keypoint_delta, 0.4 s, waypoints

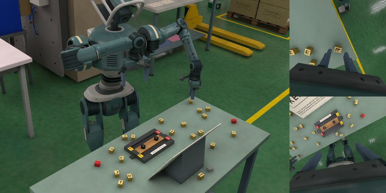R -4 794 1441, 0 100 0, -86 0 -51, 110. L 359 1106 1852, -1 100 -1, -8 1 100, 39. Base. Camera 1163, 3 52 85, 100 -6 0

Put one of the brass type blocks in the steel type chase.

L499527499500501501499501501 B501501500
